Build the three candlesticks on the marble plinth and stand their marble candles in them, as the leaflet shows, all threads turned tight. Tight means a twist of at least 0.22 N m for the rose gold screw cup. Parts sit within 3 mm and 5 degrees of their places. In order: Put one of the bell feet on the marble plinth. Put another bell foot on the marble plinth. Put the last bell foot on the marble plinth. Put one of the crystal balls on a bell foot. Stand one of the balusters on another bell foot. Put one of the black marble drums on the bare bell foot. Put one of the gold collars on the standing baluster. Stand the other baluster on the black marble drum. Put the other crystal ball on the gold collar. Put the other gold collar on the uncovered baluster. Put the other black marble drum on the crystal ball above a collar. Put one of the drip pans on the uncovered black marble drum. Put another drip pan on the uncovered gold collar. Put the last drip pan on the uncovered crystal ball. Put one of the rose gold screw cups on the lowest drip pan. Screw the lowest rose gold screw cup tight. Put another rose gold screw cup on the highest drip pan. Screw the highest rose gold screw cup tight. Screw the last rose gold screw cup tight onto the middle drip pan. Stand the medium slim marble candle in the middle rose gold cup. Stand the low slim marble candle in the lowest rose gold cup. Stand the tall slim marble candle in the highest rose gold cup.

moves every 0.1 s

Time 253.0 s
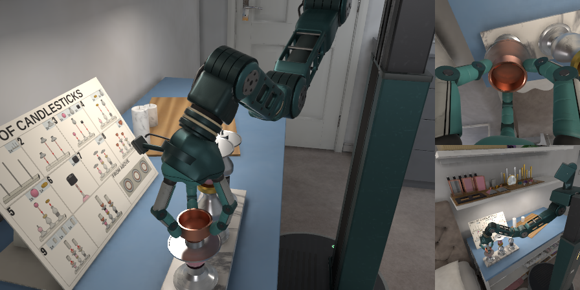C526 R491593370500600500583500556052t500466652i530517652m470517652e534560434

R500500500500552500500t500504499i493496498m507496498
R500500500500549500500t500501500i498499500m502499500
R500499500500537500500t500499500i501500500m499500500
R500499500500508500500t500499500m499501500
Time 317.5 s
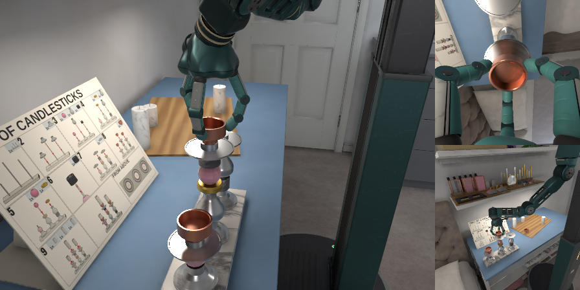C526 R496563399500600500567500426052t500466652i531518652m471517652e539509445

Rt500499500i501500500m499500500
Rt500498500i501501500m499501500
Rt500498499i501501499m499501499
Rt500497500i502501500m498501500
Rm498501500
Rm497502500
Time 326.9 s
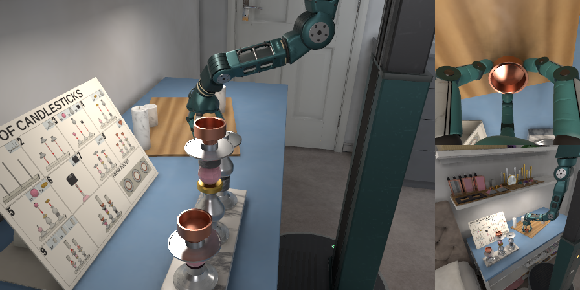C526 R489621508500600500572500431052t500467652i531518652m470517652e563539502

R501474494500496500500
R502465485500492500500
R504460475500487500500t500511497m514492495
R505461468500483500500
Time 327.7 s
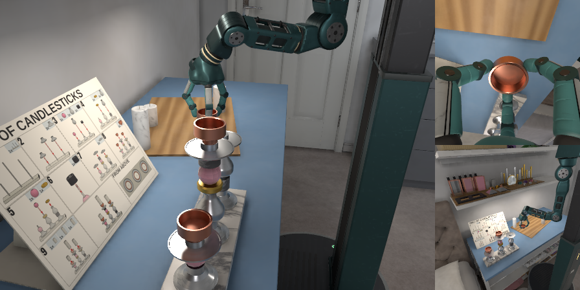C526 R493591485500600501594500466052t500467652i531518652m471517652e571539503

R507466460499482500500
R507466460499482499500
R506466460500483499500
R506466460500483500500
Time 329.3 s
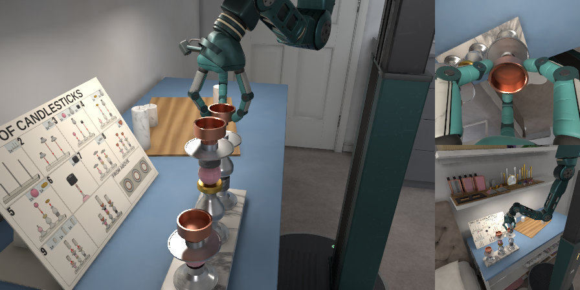C526 R502568429500600500589500545052t500467652i531518652m471517652e556536484

hold
hold
R500502500t500511496i485492495m515493495
R500504500i485492495m515493495
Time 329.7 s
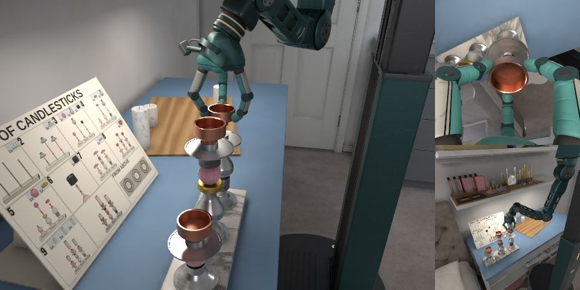C526 R502569429500600500589500545052t500467652i531518652m471517652e556536485

R500506500i485492495m515493495
R500506500i485492495m515493495
R501506500i485492495m515493495
R500505500i485492495m515493495
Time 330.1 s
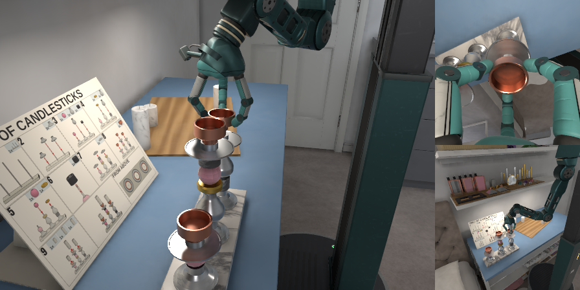C526 R502572429500600500589500545052t500467652i531518652m471517652e556536485

R500505500i485492495m515493495
R500505500i485492495m515493495
Ri485492495m515493495
Ri485492495m515493495
Ri485492495m515493495
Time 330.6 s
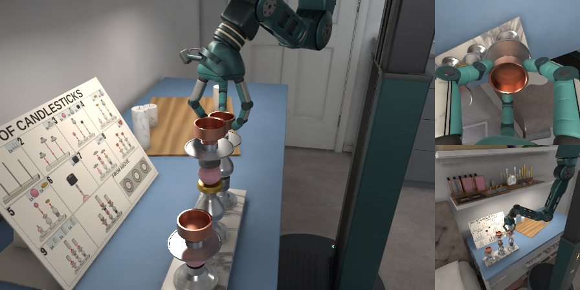C526 R502573429500600500590500545052t500467652i531518652m471517652e557536486

Ri485492495m515494495
R500501501500506500500t500507498i490495497m510496497
R500500501500524500500t500502500i498499500m502499500
R500500500500541500500t500501500i499500500m501500500
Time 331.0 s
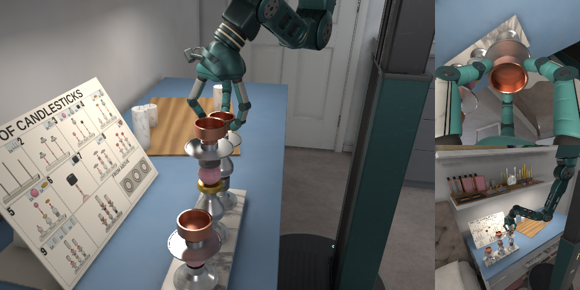C526 R502573429500600500597500524053t500466652i531518652m470517652e556536485

R500501500500551500500t500501500
R500501500500555500500t500500499i500500499m500500499
R500500500501557500500t500499500i501500500m499500500
R500500499501543500500t500497500i503502500m497501500
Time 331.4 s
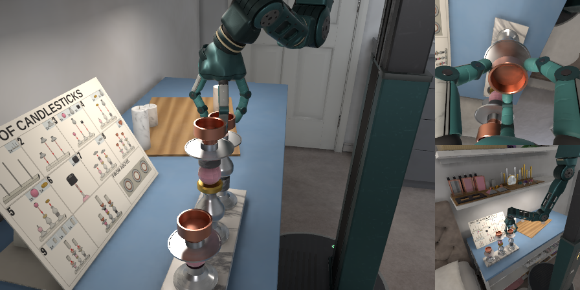C526 R502573429500600500586500448056t500464652i532519652m469518652e552532475

R500500499500502500500
R500500500500464500500
R500499502500446500500
R500499502500443500500t500502500i497498500m503498500
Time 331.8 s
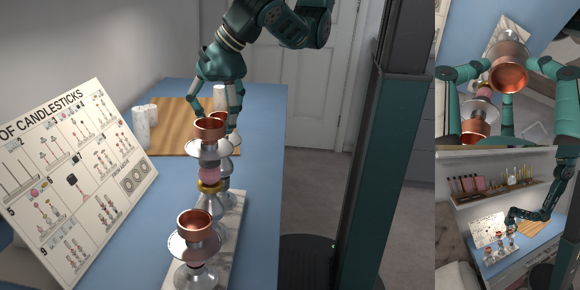C526 R502573429500600500600500495060t500463652i535520652m467519652e554534479

R500500501499443500500i496498500
R500500499499457501500
R499500499500498501500t500502500m503498500
R500500500500536500500t500506499i493496498m508496498
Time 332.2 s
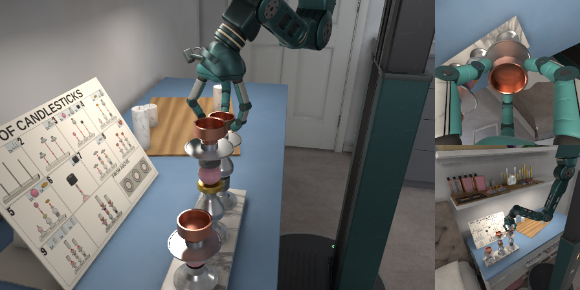C526 R502573429500600500597500526055t500465652i532518652m469518652e556536485

R500500500500554500500t500510497i489493496m512493496
R500500499500557500500t500509497
R500499499500557500500t500504499i494496499m507496498
R500499499500543500500t500498500i499500500m499500500
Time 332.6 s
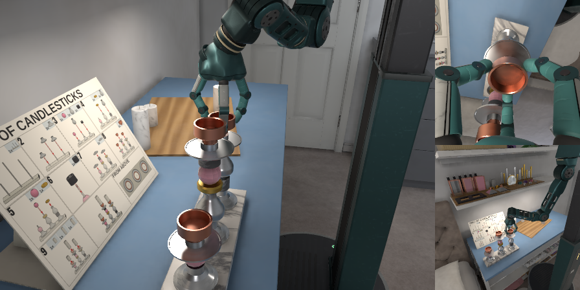C526 R502573429500600499586500449053t500466652i531518652m470517652e552533475

R499499499500502500500t500495501i503502501m496502501
R500499499500464500500t500495500i503502500m496503500
R500500501501447500500t500495500i502501500
R500500502500444500500t500501500i499500500m501499500
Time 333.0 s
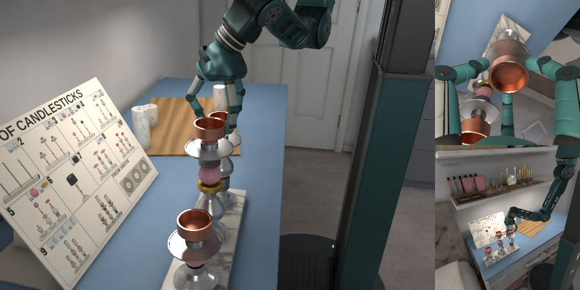C526 R502573429500600500600500494062t500460652i534520652m466520652e554534479

R500500501500443500500t500506499i494497499m507496499
R500500500499457501500t500500501i499500500m501500500
R500500500500498501500t500503500i497498500m502499500
R500500500500536500500t500502500i496498499m504498499
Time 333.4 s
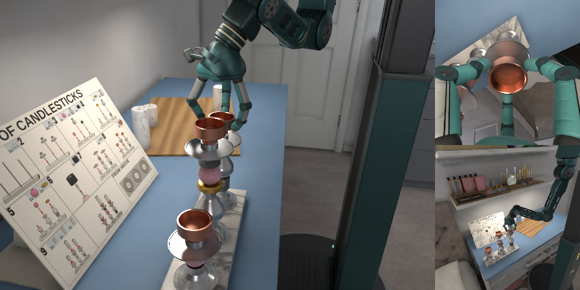C526 R502573429500600500597500526057t500463653i532518652m468518652e557536485

R500500499500554500500t500507498i491495498m510494498
R499500499500557500500t500507498i491495497m510494497
R499500500500557500500t500503499i495497499m505497499
R499499500500543500500t500498500i501500500m499501500
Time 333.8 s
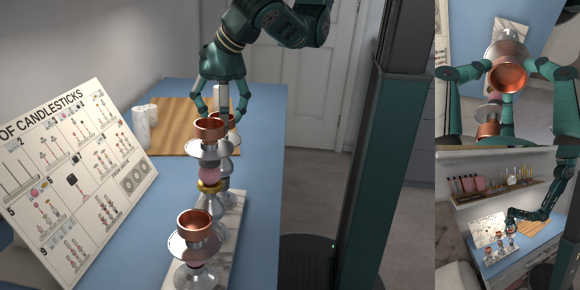C526 R502573429500600499586500449053t500465652i531518652m470517652e552533475

R499499500501503500500t500496500i503502500m496502500
R500500500501465500500t500495500i503502500m496503500
R501500501501446500500i502501500
R500500502500443500500t500503500m502499500
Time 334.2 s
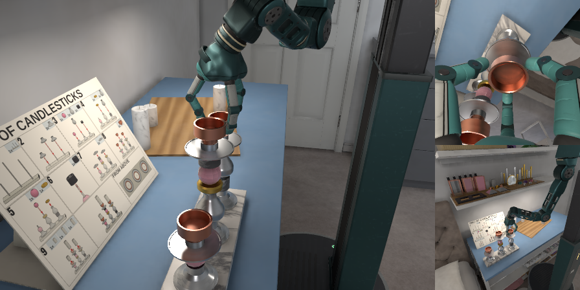C526 R502573429500600501600500495062t500460652i534520652m466519652e554534479

R500500501499444500500t500504500i496498499m505497499
R499500500499458500500t500500501i500500501m501500500
R499500500500498501500t500502500i496498500m502499500
R500500500500535500500t500503499i497498499m504498499
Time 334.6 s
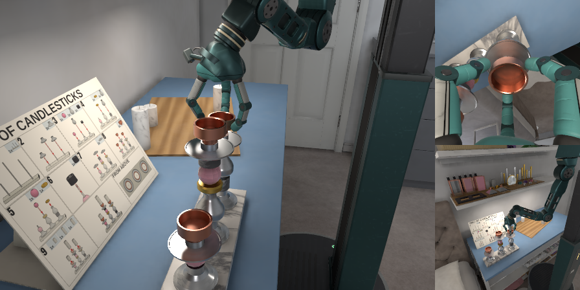C526 R502573429500600500597500526057t500463652i532519653m468518652e556536485

R500500500500553500500t500508498i491495497m510494497
R500500499500557500500t500507498i492495497m510494497
R500500499500557500500t500503500i495497499m505497499
R500499500501544500500t500498500i501500500m499501500
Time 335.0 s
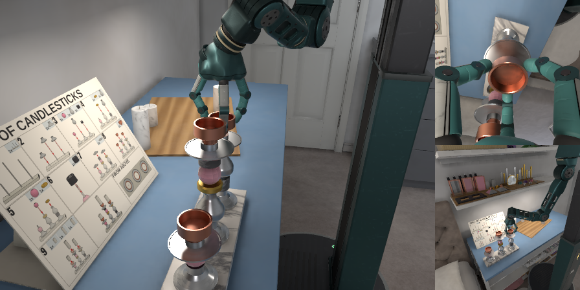C526 R502573429500600499586500449053t500465652i531518652m470517652e552533475

R500499500501503500500t500495501i503502501m496503501
R500500499501464500500m496503501
R500500500500446500500i502501501
R500500502500443500500t500503500i497498500m502499500
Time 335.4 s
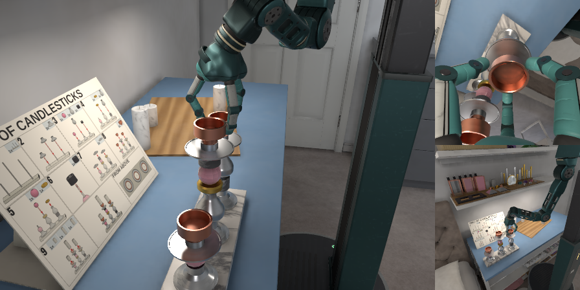C526 R502573429500600500600500495062t500461653i534520653m466519653e554534479

R500500502500444500500t500504499i496497499m505497499
R499500501499458501500t500507498i491495497m510494497
R499500500499498500500t500502500i498499500m502499500
R500500500500536500500t500503500i496498499m504498499
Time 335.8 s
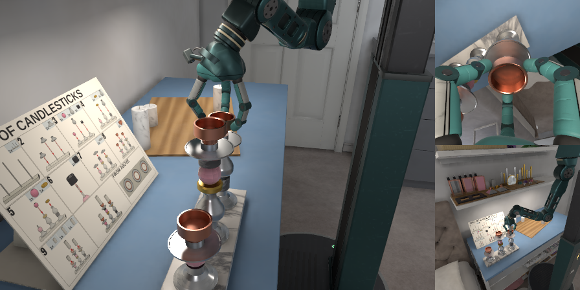C526 R502573429500600500597500526055t500465652i531518652m469518652e556536485

R500500499501554500500t500506499i492495498m509495497
R500500499500557500500t500505499i493496498m507496498
R500500499500557500500t500501500i499499500m501499500
R500499499501543500500t500499500i501501500m498501501
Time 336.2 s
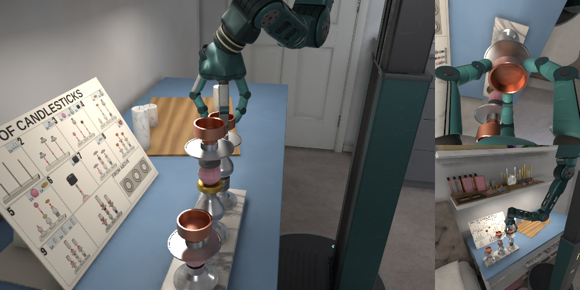C526 R502573429500600499586500449054t500465652i531518652m470518652e552533475

R500499499501503500500t500498500i502501500m498501500
R500500499500465500500t500497500i502501500m497502500
R501500501500447500500
R500500502500443500500t500501500i499499500m501499500
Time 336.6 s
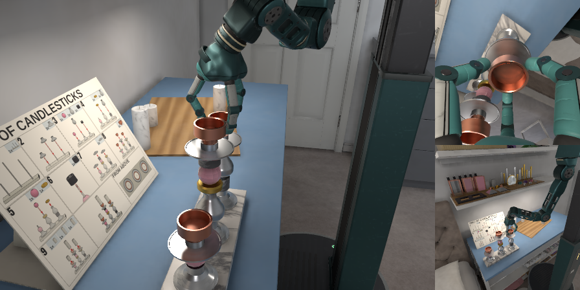C526 R502573429500600500600500494060t500462652i534519652m467519652e554534479

R500500502500443500500t500506499i493496499m508496499
R499500501500457501500t500510498i489493497m513493497
R499500500500498501500t500499500i498499500m501499500
R500500500500536500500t500502500i498499500m503498499
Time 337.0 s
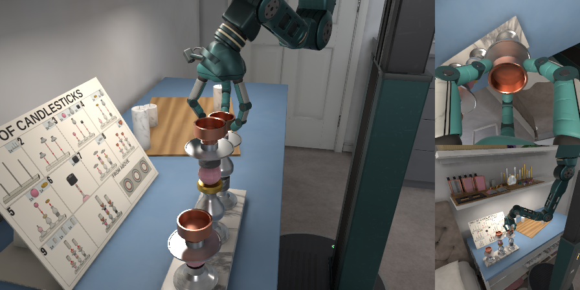C526 R502573429500600500597500526054t500465652i531518652m469518652e556536485

R500500499500554500500t500505499i494496499m508495498
R499500499500557500500t500505499i495497499m506496499
R499500499500557500500t500501500i499499500m501499500
R499500500500544500500t500499500i501500500m499501500
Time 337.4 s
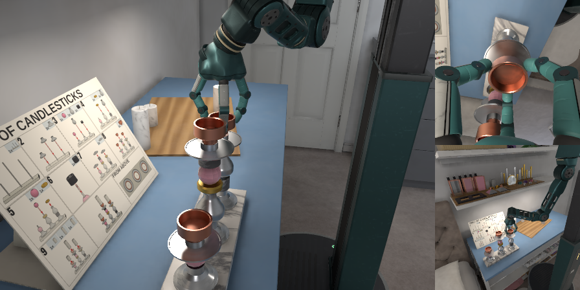C526 R502573429500600499586500449054t500465652i531518653m470517653e552533475

R500500499501503500500t500498500i501501500m498501500
R500500499501465500500t500497500i502501500m497502500
R500500501500446500500
R500500502500443500500t500501500i498499500m502499500
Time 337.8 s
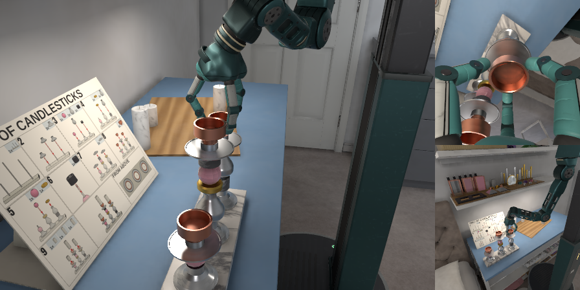C526 R502573429500600500600500495060t500462652i534519653m467519653e554534479

R500500502500443500500t500506499i492496498m508496498
R500500501499451501500t500510498i488493497m513493497
R499500500499471501500t500510497i487492496m513492496
Rt500508498i490494497m512493496
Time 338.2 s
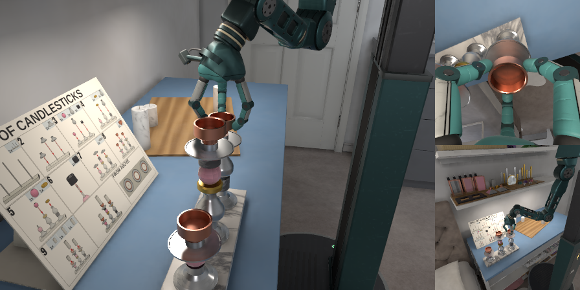C526 R502573429500600500587500549052t500466652i530518652m470517652e557536486

Rt500506498i492495497m509495497
Rt500504499i493496498m507496498
R499500500500507500500t500503499i495497498m506497498
R500500500500527500500i495497499
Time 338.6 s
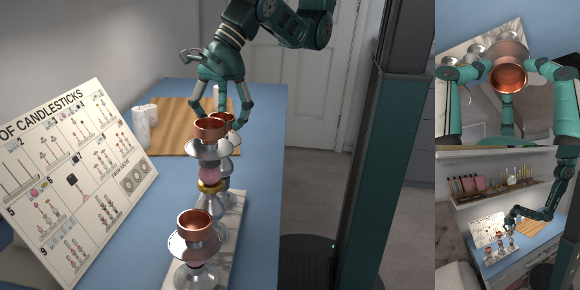C526 R502573429500600500591500542053t500466652i531518652m470517652e557536486

R500500500500546500500m507496498
R500500499500555500500t500505498i493496498m509495497
R500500499500557500500t500504499i495497499m506497499
R499500499500557500500t500501500i499499500m501499500
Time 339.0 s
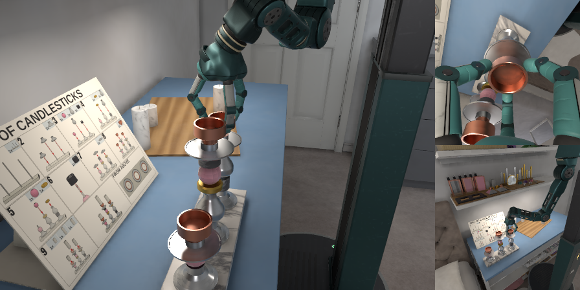C526 R502573429500600499594500466053t500465652i531518652m470517652e554534478

R499499499500543500500t500499500i501500500m499501500
R500499499501502500500t500498500i501501500m498501500
R500500499501464500500t500498500i501501500m498501500
R501501501500446499500t500498500m498501500
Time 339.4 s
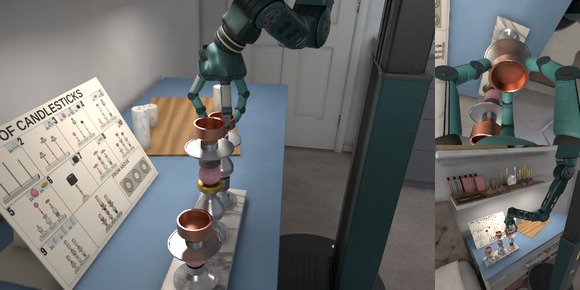C526 R502573429500600500597500474058t500463652i533519652m468518652e553533476

R500500502500443500500t500499500m500500501
R500500502499443500500t500503500i495497499m505497499
R499500500499458500500t500508498i490494497m510494497
R499500500500498500500t500511498i487492496m513492496
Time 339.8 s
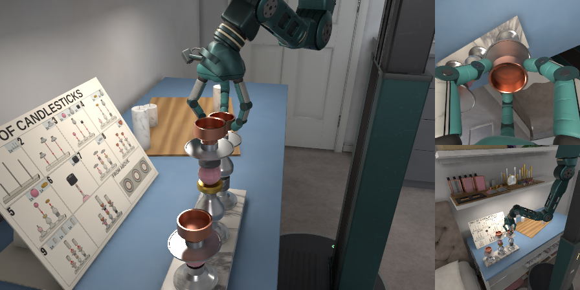C526 R502573429500600500592500539053t500465652i531518652m470517652e556536485

R500500500500536500500
R500500499500554500500t500507498m513493496
R500500499500557501500t500505498i493496498m508495497
R500499499500557500500t500501500i498499500m501499500
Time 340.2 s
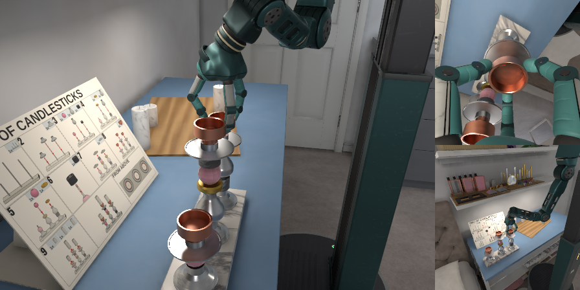C526 R502573429500600499594500466053t500465652i530518652m470517652e554534478

R500499499501544500500t500499500i501500500m499501500
R499500499501503500500t500499500i501501500m498501500
R500500499500465500500t500498500i501501500m498501500
R501500501500447500500m498501500
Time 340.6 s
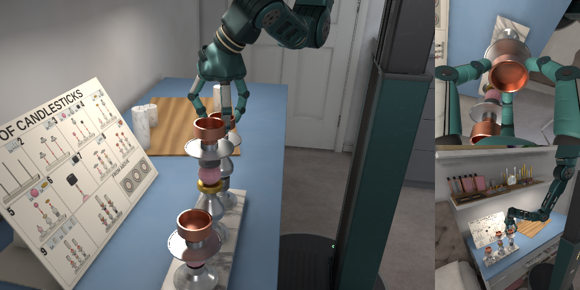C526 R502573429500600500597500474058t500463652i533519652m468518652e553533476

R500499502500443500500m501500500
R500500502500443500500t500504500i494497499m506497499
R499500501500458501500t500508498i490494497m511494497
R499500500500498501500t500510497i488493496m513493496
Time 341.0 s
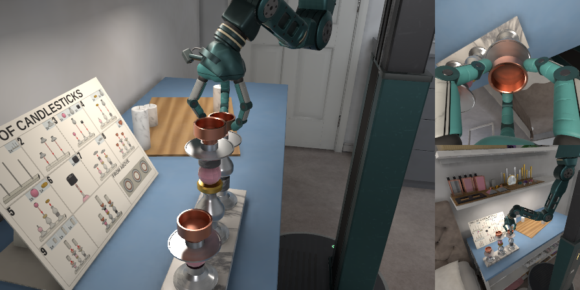C526 R502573429500600500592500539053t500465652i531518652m470517652e557536485

R500500500500536500500
R500500500500554500500t500508498i490494497
R500500500500557500500t500505499i493496499m508495498
R500500499500557500500t500501500i498499500m502499500
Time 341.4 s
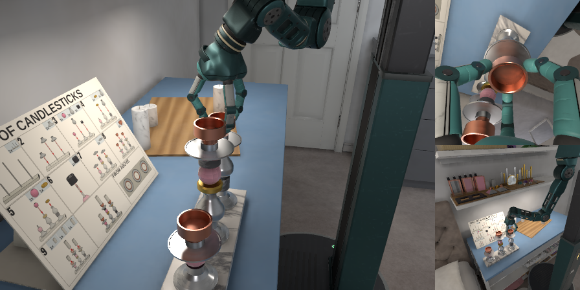C526 R502573429500600499594500466053t500465652i531518652m470517652e554534478

R500499499501543500500t500499500i501500500m499501500
R500500499501503500500t500499500i501501500m498501500
R500500500500465500500t500498500i502501500m498501500
R500500501500446500500m498501500
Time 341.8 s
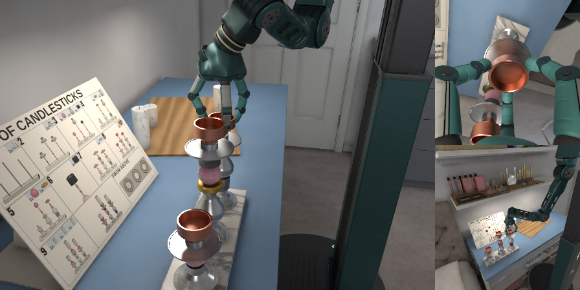C526 R502573429500600500597500474058t500463652i533519652m469518652e553533476

R500499502500443500500t500499500m501500500
R500500501500444500500t500504500i494497499m506497499
R499500500500457501500t500508498i489494497m511494497
R499500500500498501500t500502500i498499500m499500500
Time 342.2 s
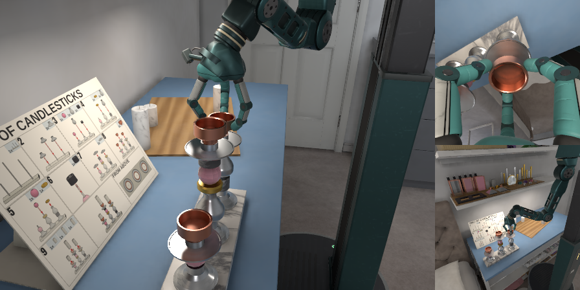C526 R502573429500600500592500539053t500466652i531518652m470517652e556536485

R500500500500536500500i498499500m503498500
R500500500500554500500t500504499i493496498m508495498
R500500500500557500500t500504499i494497498m507496498
R500500500500557500500t500501500i499499500m501500500
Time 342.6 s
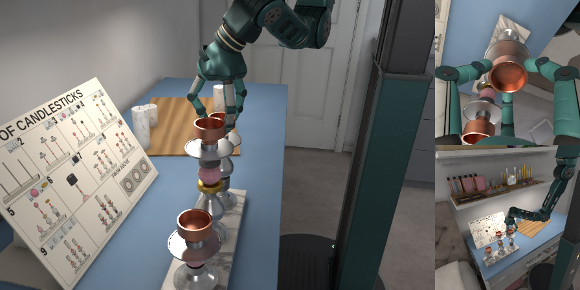C526 R502573429500600499594500466053t500465652i531518652m471517652e554534478

R500500500500543500500t500499500i501500500m498501500
R500500500501503500500t500498500i502501500m497502500
R500500500501465500500t500498500i502501500
R500500501500446500500
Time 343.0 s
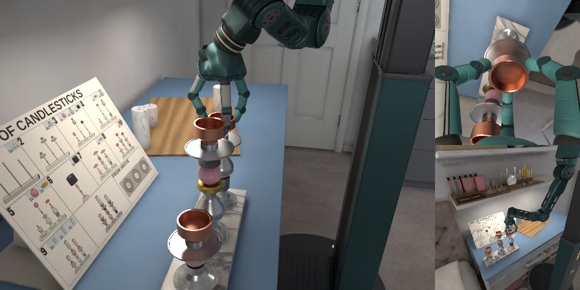C526 R502573429500600500597500474059t500463652i534519652m468519652e553533476

R500500501500443500500m500500501
R500500501500444500500t500503499i495497499m505497499
R499500500499457501500t500499500i500500501m500500501
R499500500499497501500m501500500
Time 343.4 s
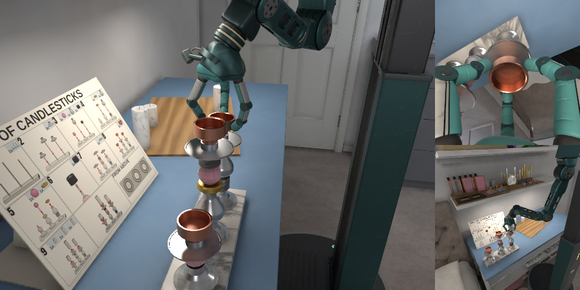C526 R502573429500600500592500539057t500464652i533519652m468518653e556536485

R500500500500536500500t500502500i496498499m505497499
R501500500500554500500t500508498i490494497m511494496
R500500499500557500500m511494496
R499499500500557500500t500503499i495497498m506497498
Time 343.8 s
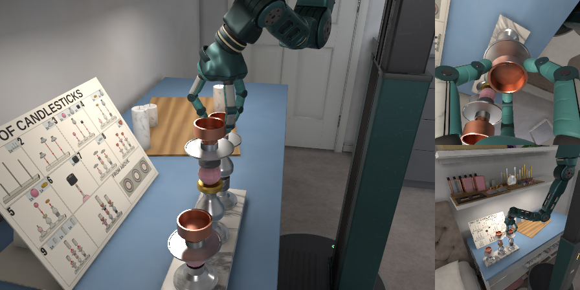C526 R502573429500600499594500466053t500465651i531518652m471517652e554534478

R499499500501543500500t500498501i501500500m499501500
R499499500501503500500t500496501i503502501m496503501
R499499500500465500500t500495501i503502501m495503501
R500500501500446500500
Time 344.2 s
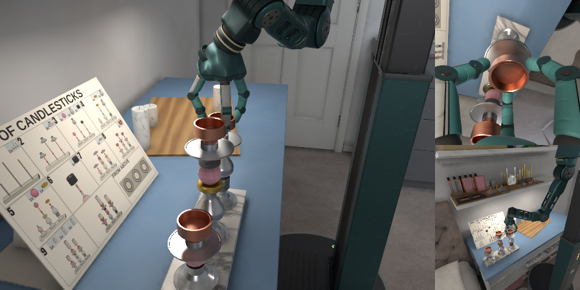C526 R502573429500600500597500474061t500461652i534520653m467519653e553533476

R501500502500443500500t500501500i499500500m501500500
R500500501500443500500t500505499i495497498m507496498
R499500500499458500500t500501500i499500500m501499500
R499500500499498500500t500501500i499499500m501499500
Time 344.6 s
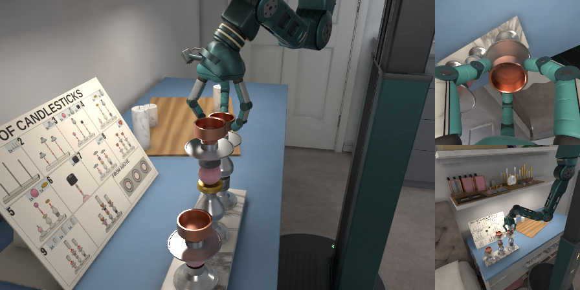C526 R502573429500600500592500539057t500463652i532519652m468518652e556536485

R500500500500536500500t500503499i495497499m505497499
R500500499500554500500t500508498i490494497m511494497
R500500499500557501500t500508498i489494497m511494496
R500500500501557501500t500504499i494497498m506497498
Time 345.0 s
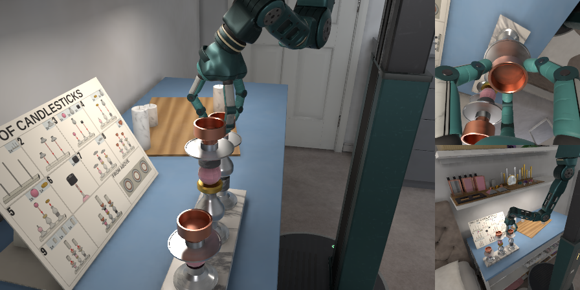C526 R502573429500600499594500466053t500465652i531518652m471517652e554534478

R499499500501543500500t500498500i500500501m499501500
R499499499501503500500t500496501i503502501m496503501
R500499500500465500500t500495501i503502501m495503501
R501500501500446500500i502501500
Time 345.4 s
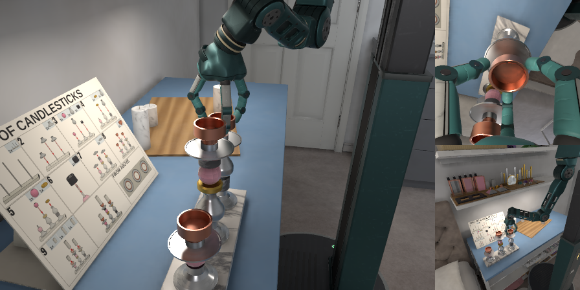C526 R502573429500600500597500474061t500461652i534520653m467519653e553533476

R500500502500443500500t500503500i499500500m502499500
R500500501500444500500i495497499m506497499
R499500500500451500500t500501500i499499500m501499500
R499500500499471501500t500501500i498499500m502499500
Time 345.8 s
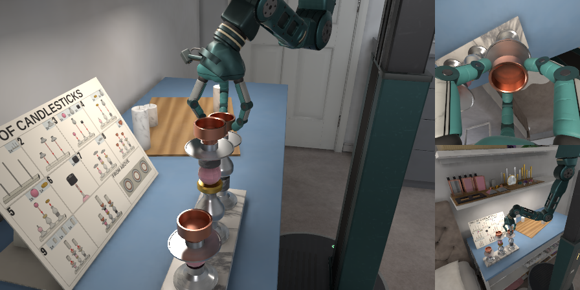C526 R502573429500600500589500546057t500463652i532519653m468518653e556536485

Rt500505499i494497499m506497499
R500500501500499500500t500510497i488493496m512493496
Rt500510497i487492495m514492495
Rt500506498i490494496m511494496
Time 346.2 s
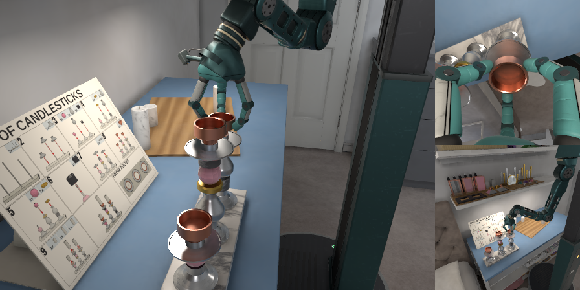C526 R502573429500600500587500549052t500467652i531518652m470518652e557536486

R500500500500507500500t500503499i493496498m508496498
R500500500500527500500m507496498
R500500500500546499500
R500500500500555500500t500504499i492496498m508495498
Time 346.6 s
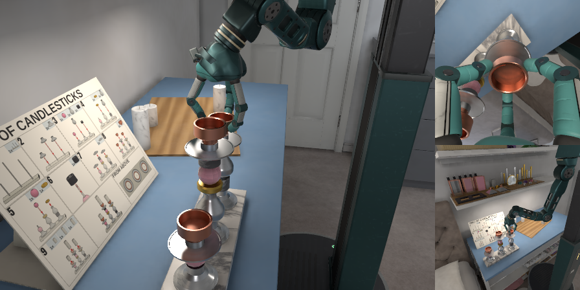C526 R502573429500600499600500506053t500467652i531518652m469518652e556535483

R500500500501557500500t500503500i495497499m505497499
R500499500501557500500t500501500i499499500m501499500
R500499499500543500500t500499500i501500500m499500500
R500500499500502500500t500499500i501501500m499501500
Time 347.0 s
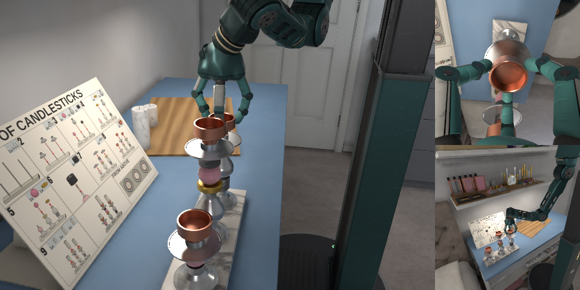C526 R502573429500600500582500443055t500465652i533519653m469518653e551532473

R500500500500464500500t500498500i502501500m498501500
R501500501500446500500t500498500m497501500
R501499501500443500500t500501500i498499499m502499499
R500500501500443500500t500505499i493496498m508495498
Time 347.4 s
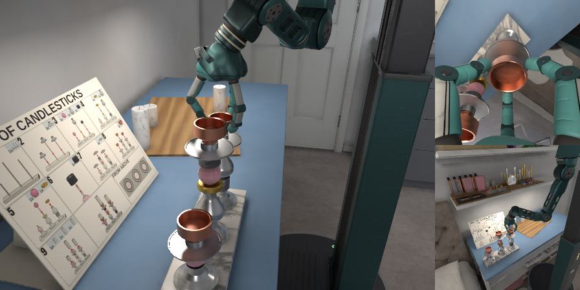C526 R502573429500600500599500515057t500464652i533519652m468518652e555535481

R499500500499457501500t500509498i488493497m513493497
R499500500499498500500t500510497i488493496m513492496
R500500500500536500500
R500500500501554500500t500507498i490494497m511494496
